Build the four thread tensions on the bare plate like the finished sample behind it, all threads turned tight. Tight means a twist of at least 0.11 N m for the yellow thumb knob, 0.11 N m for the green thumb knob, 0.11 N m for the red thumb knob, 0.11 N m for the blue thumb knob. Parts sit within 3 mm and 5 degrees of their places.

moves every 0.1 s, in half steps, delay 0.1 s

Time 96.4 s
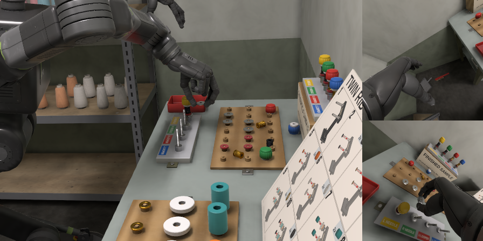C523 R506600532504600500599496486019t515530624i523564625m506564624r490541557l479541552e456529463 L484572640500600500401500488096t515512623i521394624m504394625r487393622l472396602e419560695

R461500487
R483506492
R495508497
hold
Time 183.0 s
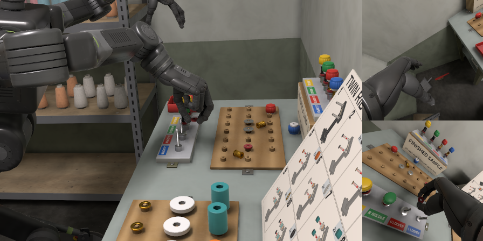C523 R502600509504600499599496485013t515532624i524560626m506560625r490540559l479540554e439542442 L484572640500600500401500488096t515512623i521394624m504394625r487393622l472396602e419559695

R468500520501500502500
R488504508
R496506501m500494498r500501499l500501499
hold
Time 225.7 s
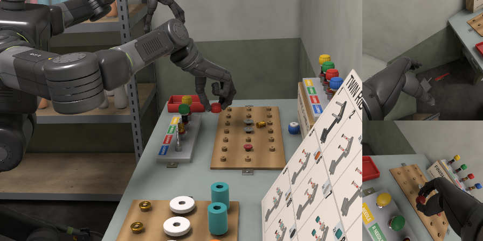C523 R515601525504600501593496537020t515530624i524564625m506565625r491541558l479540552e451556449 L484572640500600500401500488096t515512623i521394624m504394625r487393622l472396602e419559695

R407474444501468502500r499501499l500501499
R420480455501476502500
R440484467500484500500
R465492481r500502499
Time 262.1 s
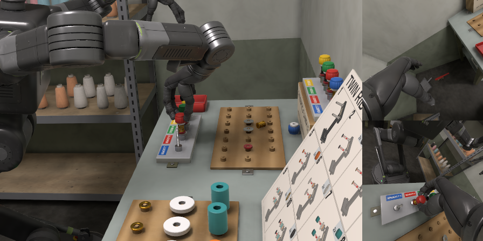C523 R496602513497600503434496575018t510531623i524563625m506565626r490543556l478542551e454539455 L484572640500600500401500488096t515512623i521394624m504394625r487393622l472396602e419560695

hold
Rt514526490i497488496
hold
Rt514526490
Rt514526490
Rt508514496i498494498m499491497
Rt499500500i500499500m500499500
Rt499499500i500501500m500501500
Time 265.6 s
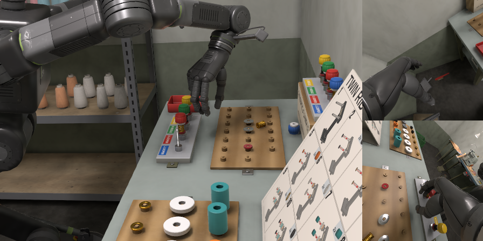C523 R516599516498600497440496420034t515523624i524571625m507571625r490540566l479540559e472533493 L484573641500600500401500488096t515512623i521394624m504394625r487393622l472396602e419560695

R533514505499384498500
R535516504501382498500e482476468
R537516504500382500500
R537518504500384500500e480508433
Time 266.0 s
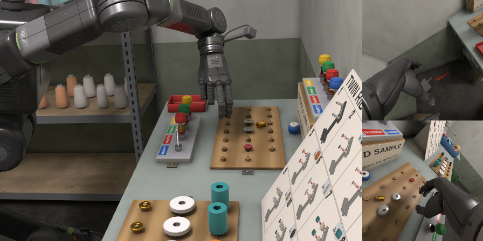C523 R523602517500600497513496401034t515523624i524571625m507571625r490540566l479540559e470529490 L484573640500600500401500488096t515512623i521394624m504394625r487393622l472396602e419560695

R541518505500382500500
R543520504502384499500
R545520505502390499500
R543520504502404499500e479544429
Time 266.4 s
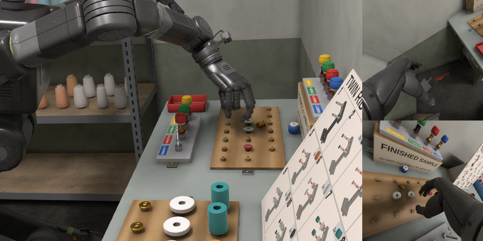C523 R531606519502600497579497439034t515523624i524571625m507571625r490540566l479540559e466531477 L484572640500600500401500488096t515512623i521394624m504394625r487393622l472396602e419560695

R534516503501432498500e486544452
R521510500501460498500
R511500501
hold
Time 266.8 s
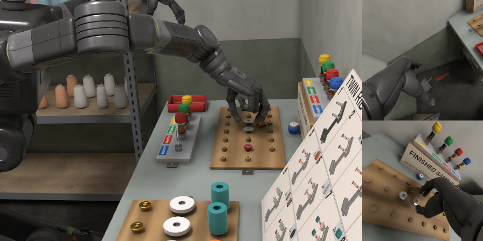C523 R537609520504600498597496477034t515523624i524571625m507571625r490540566l479540559e463538468 L484572640500600500401500488096t515512623i521394624m504394625r487393622l472396602e419560695

hold
hold
hold
R498508499
R498518499
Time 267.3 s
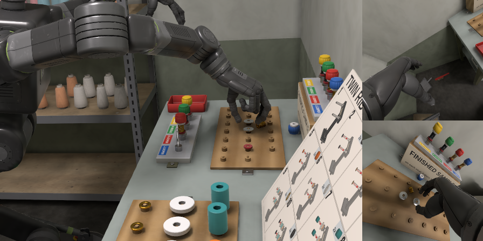C523 R538609520504600499597496477034t515523624i524571625m507571625r490540566l479540559e463538467 L484573640500600500401500488096t515512623i521394624m504394625r487393622l472396602e419560695

R498528499
R498528499
R498520499500498500500
R498510501
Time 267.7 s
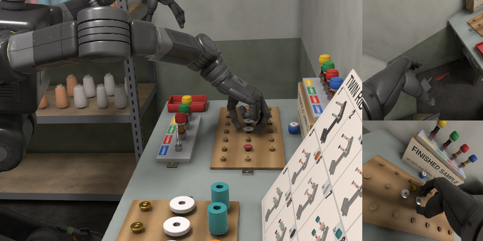C523 R538615520504600499597496477034t515523624i524571625m507571625r490540566l479540559e464540467 L484573640500600500401500488096t515512623i521394624m504394625r487393622l472396602e419560695

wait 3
R498498499
hold
Rt500504500i500495500m500495500
Rt500510500i500489500m500489500
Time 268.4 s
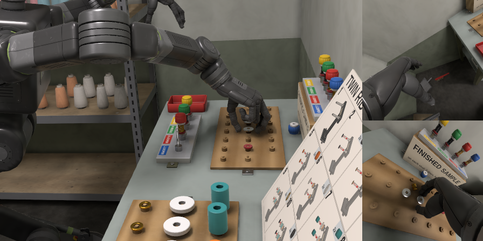C523 R537616520503600499597496477033t515523624i524571625m507571625r490540566l479540559e464541467 L484572640500600500401500488096t515512623i521394624m504394625r487393622l472396602e419560695

Rt500502500i499499500m500499500
Rt500507499i499497499m499497499r500501498l500500499
Rt501511497i499496498m499496498r500500497l500500497
Rt501514497i499493499m499493498r500500497
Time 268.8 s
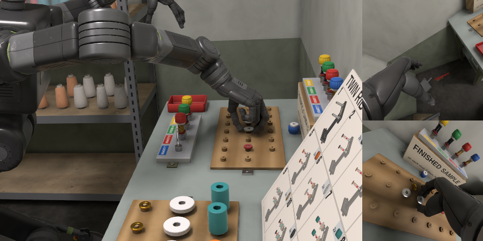C523 R537616520503600499597496477022t515529624i523566625m506566625r490540565l479540559e464541467 L484572640500600500401500488096t515512623i521394624m504394625r487393622l472396602e419560695

R498494499i499493499m500494498r500500497
R498486499r500500497l501501498
R486476494t501511497i499492498m500494498l501501498
R464472483t501512497i499493498r500500497l501501498
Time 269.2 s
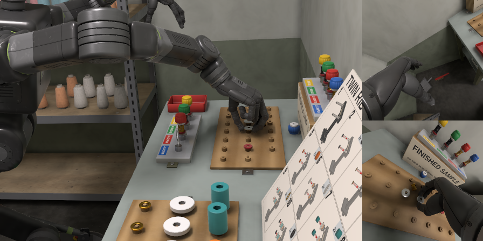C523 R537614520504600499597496477019t515531624i523565625m506564625r490540561l479540555e464541467 L484572640500600500401500488096t515512623i521394624m504394625r487393622l472396602e419560695

R442470471500498500500l500500498
R422468460500496500500
R412464457500494500500r500501497l500500498e434486432
R405464455501494502500e426506424
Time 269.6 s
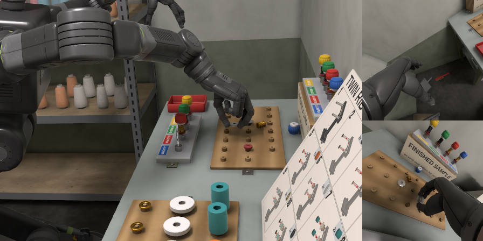C523 R526609514504600499598496479018t515531624i523564625m506564624r490540559l479540553e457538459 L484572640500600500401500488096t515512623i521394624m504394625r487393622l472396602e419560695

R403464453501494502500e419522422
R401466454501494502500t501512496r500501499l500501499
R408466456500494500500
R413470459500494500500
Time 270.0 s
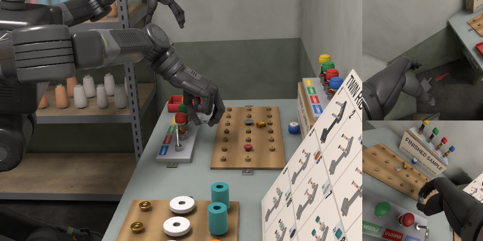C523 R508602505504600500598496483018t515531624i523564625m506564624r490541557l479541552e442541444 L484572640500600500401500488096t515512623i521394624m504394625r487393622l472396602e419560695

R425480466r499502499
R442492473499498502500
R461502482
R481506491
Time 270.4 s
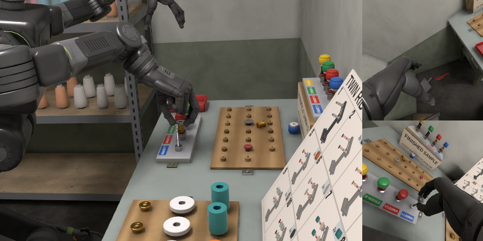C523 R494599499504600500599496485018t515531624i523564625m506564625r490543556l478542551e427547435 L484572640500600500401500488096t515512623i521394624m504394625r487393622l472396602e419560695

hold
R498502501
hold
hold
hold
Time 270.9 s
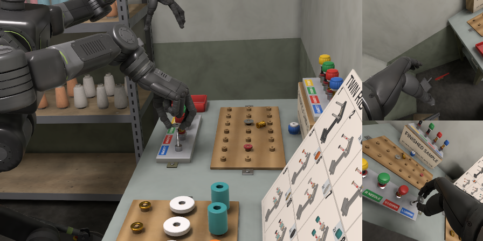C523 R493600498503600499599497485018t515531624i523564625m506564625r490543556l478542551e425549434 L484572640500600500401500488096t515512623i521394624m504394625r487393622l472396602e419560695

hold
hold
R500496500
hold
hold
R498498501
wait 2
R498502501
R496506501
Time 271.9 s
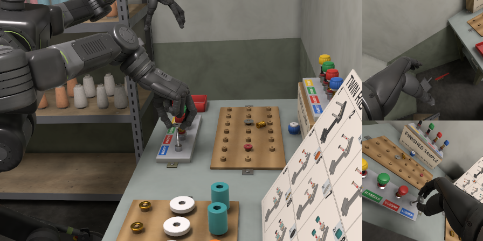C523 R493600498503600499599497485018t515531624i523564625m506564625r490543556l478542551e425549434 L484572640500600500401500488096t515512623i521394624m504394625r487393622l472396602e419560695

R496510501
R498510501
R498514501
R498520501
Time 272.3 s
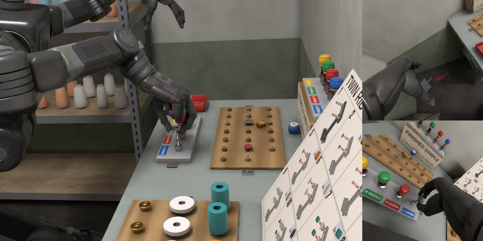C523 R493602498503600499599497485018t515531624i523564625m506564625r490543556l478542551e426549434 L484572640500600500401500488096t515512623i521394624m504394625r487393622l472396602e419560695

R498530501
R498540501
R498538501
R498532499i499493498m500495499
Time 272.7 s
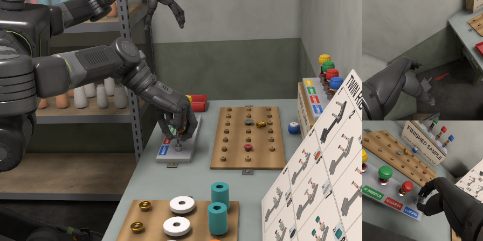C523 R493609498503600499599497485018t515531624i523564625m506564625r490543556l478542551e426551434 L484572640500600500401500488096t515512623i521394624m504394625r487393622l472396602e419560695

R498518501
R498510499
R498502501
hold
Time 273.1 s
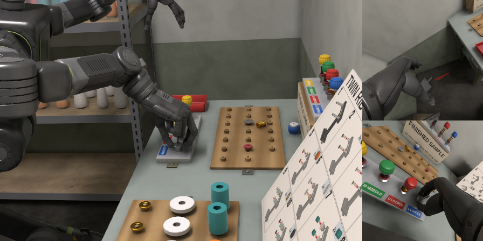C523 R493613498503600499599497485018t515531624i523564625m506564625r490543556l478542551e427552435 L484572640500600500401500488096t515512623i521394624m504394625r487393622l472396602e419560695

hold
Rt501509498i499494499m500496499
Rt500503499i500498499m500499499
Rt500499500i500501500m500501500
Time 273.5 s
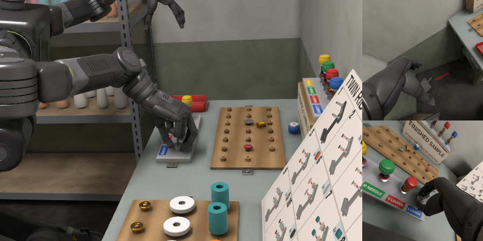C523 R493613498503600499599497485019t515531624i524565625m506564625r490543556l478542551e427552435 L484572640500600500401500488096t515512623i521394624m504394625r487393622l472396602e419560695

Rt500499500
Rt500499500i500502500m500502500
Rt500498500i500503500m500503500
Rt500496500i500504500m500504500
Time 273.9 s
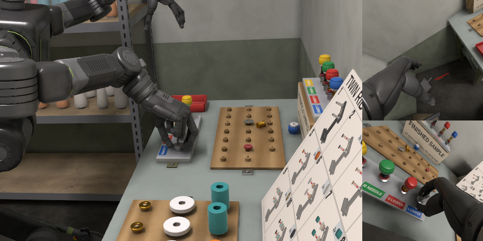C523 R493613498503600499599497485022t515529624i524566625m506566625r490543556l478542551e427552435 L484572640500600500401500488096t515512623i521394624m504394625r487393622l472396602e419560695

Ri500502500r500499501l500500501
Ri500501500r500498504
Rr500499503l501498505
Rt501499500r500499506l500499503
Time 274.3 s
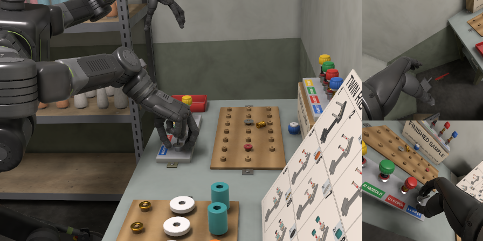C523 R493613498503600499599497485029t514525624i524569625m506569625r490541558l478542552e427552435 L484572640500600500401500488096t515512623i521394624m504394625r487393622l472396602e419560695

Rl501497504
Rr500500502l501498503
Rr500500502l501499503
Rr500500502
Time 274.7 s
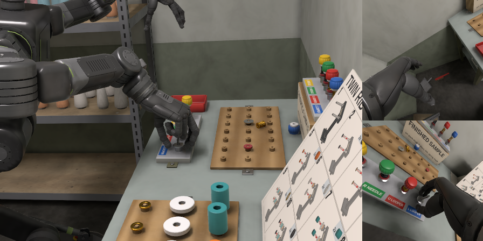C523 R493613498503600499599497485030t515525624i524569625m506569625r490541563l479538557e427552435 L484572640500600500401500488096t515512623i521394624m504394625r487393622l472396602e419560695

hold
R498492501t500498501i500502500m500502500r500500502l500500501
R498480501l500500501
R498458501t500498500l500500501
R498432501r500499501
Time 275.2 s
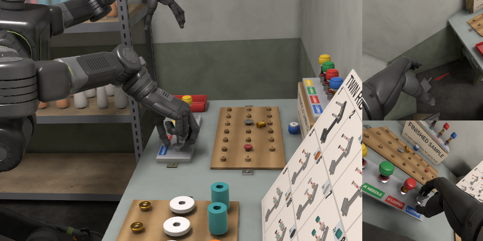C523 R493611498503600499599497485033t515523625i524571625m506571625r490541565l479539559e427552434 L484572640500600500401500488096t515512623i521394624m504394625r487393622l472396602e419560695

R514426513500494500500
R543442533500486500500
R571472552500478500500
R587498564500474500500
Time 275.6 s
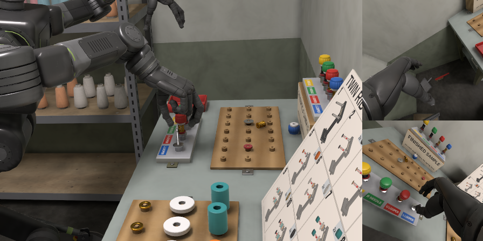C523 R498599502503600500600497491034t515522624i524571625m506571625r490540566l478539559e429548436 L484572640500600500401500488096t515512623i521394624m504394625r487393622l472396602e419560695

R591516567500470500500
R593522569501466498500e576482555
R591524567501464498500e573486558
R590526565501464498500
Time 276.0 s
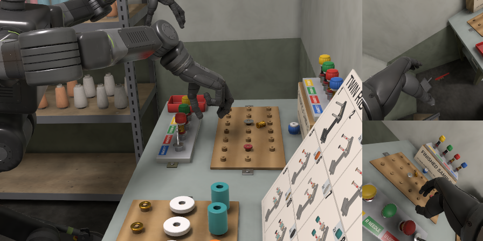C523 R516602515503600500599497511034t515522624i524571625m506571625r490540566l478539559e444543446 L484573640500600500401500488096t515512623i521394624m504394625r487393622l472396602e419560695

R587526562500466500500
R579524558499472498500
R568518549501480498500
R553516539501486498500
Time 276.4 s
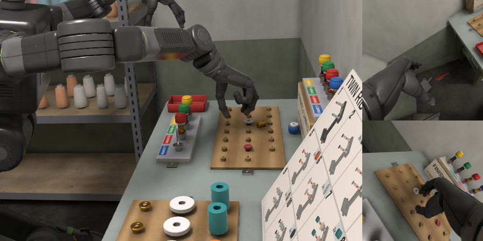C523 R532607527503600500595497532034t515522624i524571625m506571625r490540566l478539559e457542458 L484573640500600500401500488096t515512623i521394624m504394625r487393622l472396602e419560695

R536510525501492498500
R519506515
R508500506500498500500
hold
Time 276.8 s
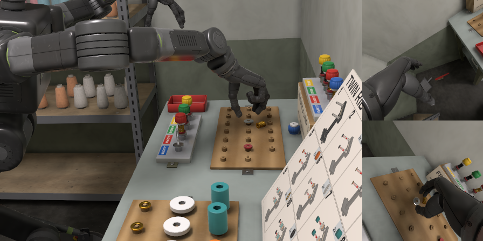C523 R539609532503600501593496537034t515522624i524571625m506571625r490540566l478539559e463544465 L484572640500600500401500488096t515512623i521394624m504394625r487393622l472396602e419560695

hold
hold
hold
R498508499
R498518499
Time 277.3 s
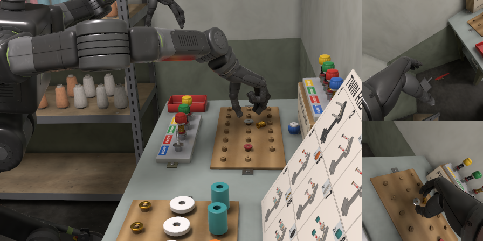C523 R539609532503600501593497537034t515522624i524571625m506571625r490540566l478539559e463544465 L484572640500600500401500488096t515512623i521394624m504394625r487393622l472396602e419560695

R498526499
R498526501
R498520501
R498512499
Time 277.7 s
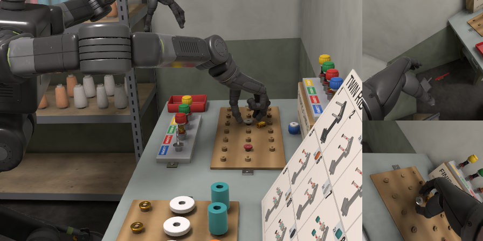C523 R539614532503600501593497537034t515522624i524571625m506571625r490540566l478539559e464546465 L484572640500600500401500488096t515512623i521394624m504394625r487393622l472396602e419560695

R499502498
hold
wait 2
Rt500505500i500495500m500494500
R498498501499502498500t500510500i500489500m500489500
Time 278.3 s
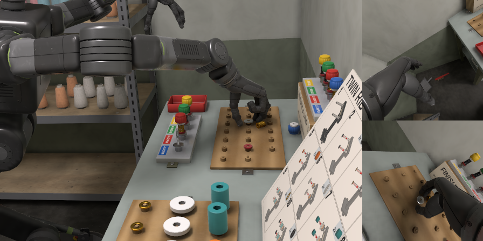C523 R539615532503600501593497537034t515522624i524571625m506571625r490540566l478539559e464547465 L484572640500600500401500488096t515512623i521394624m504394625r487393622l472396602e419560695

Rt500503500i500498500m500498500
Rt500508498i499496499m500497498r500501498l501501498
Rt500502499i500498499m500498499r500501500l501500500
R498496499t501507499i499494499m500494499r500500499l500500499
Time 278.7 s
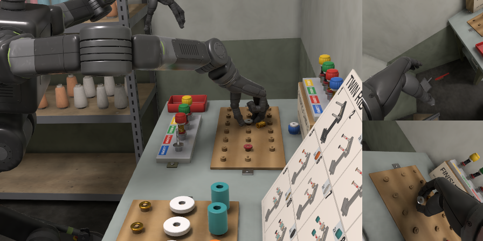C523 R539615532504600501593496536023t515528624i524566625m506566625r490540566l479539559e464547465 L484572640500600500401500488096t515512623i521394624m504394625r487393622l472396602e419560695

R498486499t501511497i499492498m500492498r500500497l500500498
R494474495t501514497r500500497e495484497
R477464484502504499500i499493498r500500497l501501497e482478480
R453462466500510500500t501511497i499494499m500496499r500500497l501501498
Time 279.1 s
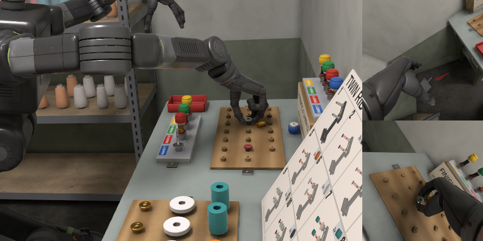C523 R539614532504600501593496536019t515529624i523564625m506562625r490541563l479539557e464546465 L484572640500600500401500488096t515512623i521394624m504394625r487393622l472396602e419560695

R428462446500520500500t501508498m500497499l501501498
R413462436500528500500r500500497l500500498
R403466431501534502500t501509498i499493498r500501497l500500498
R400468429501536502500t502511497i499492498m500496499l500500498
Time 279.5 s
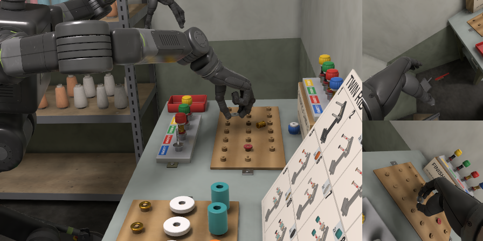C523 R528607523504600501597496526019t515530624i524564626m506562625r490541560l479540554e454543455 L484572640500600500401500488096t515512623i521394624m504394625r487393622l472396602e419560695

R400470427501538502500t502513496m500495498r500501497l500501498
R402472429500536500500e422510446
R405474432498534501500r500501498e423514450
R411480438499528502500i499491497l500501499e427522457
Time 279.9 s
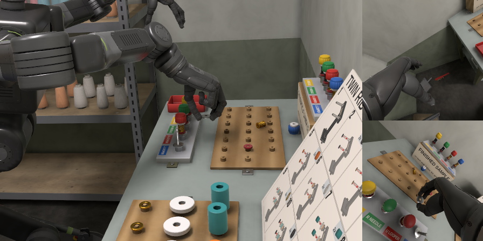C523 R509601510504600501600496501018t515530624i524564626m506562625r490541557l478541552e439544442 L484572640500600500401500488096t515512623i521394624m504394625r487393622l472396602e419560695

R429490448499520502500e436524465
R447500461499512502500
R469506478499506502500
R487508491t502508498i498494498m500498499r499501500
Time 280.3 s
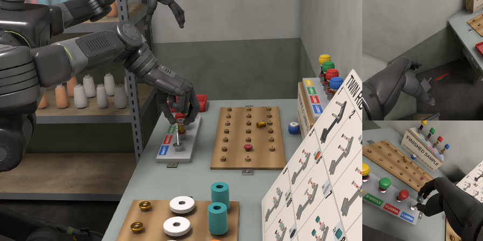C523 R495599499504600500599496487018t515530624i524564626m506562625r490542556l478542551e426548435 L484572640500600500401500488096t515512623i521394624m504394625r487393622l472396602e419560695

hold
hold
Rt501508498
R496498501
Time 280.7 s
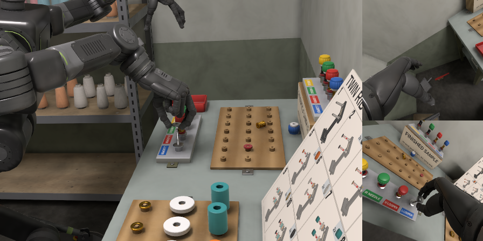C523 R493600498503600499599497486019t516530624i524564625m506562625r490543556l478542551e425550434 L484573640500600500401500488096t515512623i521394624m504394625r487393622l472396602e419560695

hold
R498500501
R499506498
R499510498
